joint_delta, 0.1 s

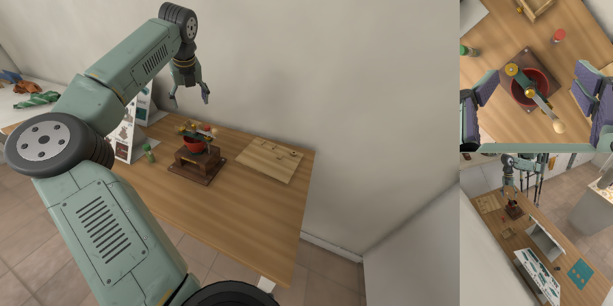R joints -55 113 73 75 84 95 -48, 835 147 276, 34 9 -93, 39 -92 6, 95. Torso joints 615. Base. Camera 241 1 534, 76 1 -64, 1 -100 0

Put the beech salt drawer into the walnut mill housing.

R490496494517509482507518 B500500500
